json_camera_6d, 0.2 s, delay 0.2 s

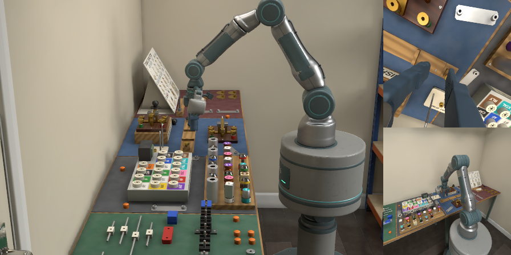R 9 0 2393, -2 95 31, 16 31 -94, 37. Base. Camera 1626, -1 -95 -32
{"arm": {"position": [0.009, 0.000, 2.393], "rotation": [0.986, -0.033, 0.162, 0.164, 0.305, -0.938], "gripper": 0.037}, "base": [0.000, 0.000, 0.000]}

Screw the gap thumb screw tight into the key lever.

{"arm": {"position": [-0.017, 0.030, 2.363], "rotation": [0.976, -0.073, 0.204, 0.216, 0.311, -0.925], "gripper": 0.037}, "base": [0.000, 0.000, 0.000]}
